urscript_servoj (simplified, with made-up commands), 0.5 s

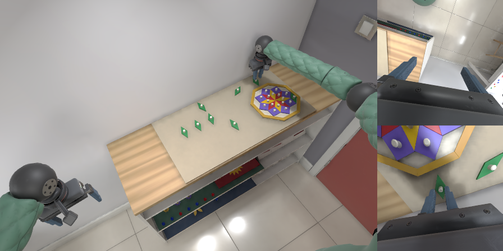R joints 57 49 -54 60 68 -88 19, 905 -621 52, -1 1 -100, 25 97 0, 23. L joints 82 73 -75 122 91 -97 49, 627 396 323, 0 0 -100, 0 100 0, 110. Torso joints 801. Base. Camera 264 186 990, 51 -26 -82, -55 -83 -8
right: servoj([0.9939, 0.8584, -0.9463, 1.0550, 1.1803, -1.5302, 0.3374])
right: rq_move(202)
left: servoj([1.4259, 1.2671, -1.3060, 2.1351, 1.5969, -1.6973, 0.8638])
left: rq_move(0)
set_torso([0.801])
set_base([0.000, 0.000, 0.0000])

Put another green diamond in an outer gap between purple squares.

right: servoj([0.9950, 0.8466, -0.9478, 1.0375, 1.1694, -1.5179, 0.3364])
set_base([0.000, 0.000, 0.0009])
